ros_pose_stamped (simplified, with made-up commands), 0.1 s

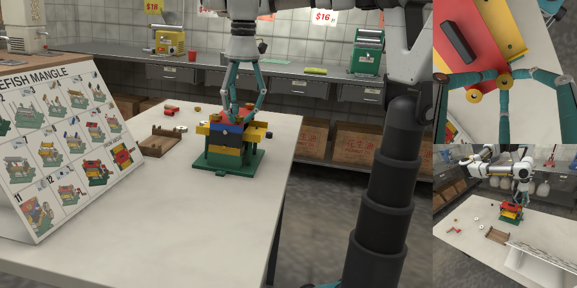R 446 -108 152, -2 2 -100, 4 100 2, 25, tips 0 -19 199, 15 10 199, -17 9 199. Base. Camera 823 756 413, -33 -88 -34, -94 33 6
pose: {position: {x: 0.4455, y: -0.1084, z: 0.1521}, orientation: {x: -0.021, y: -1.000, z: -0.012, w: 0.011}}
gripper: {position: 0.0252}
thumb: {thumb_x: 0.0000, thumb_y: -0.0192, thumb_z: 0.1986}
index: {index_x: 0.0154, index_y: 0.0099, index_z: 0.1993}
middle: {middle_x: -0.0173, middle_y: 0.0089, middle_z: 0.1994}
base: {forward: 0.0000, left: 0.0000, turn_left: 0.000}

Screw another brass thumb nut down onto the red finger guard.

pose: {position: {x: 0.4458, y: -0.1082, z: 0.1520}, orientation: {x: 0.226, y: -0.974, z: -0.006, w: 0.012}}
gripper: {position: 0.0273}
thumb: {thumb_x: 0.0000, thumb_y: -0.0207, thumb_z: 0.1987}
index: {index_x: 0.0173, index_y: 0.0099, index_z: 0.1993}
middle: {middle_x: -0.0173, middle_y: 0.0099, middle_z: 0.1994}
base: {forward: -0.0001, left: 0.0000, turn_left: 0.000}
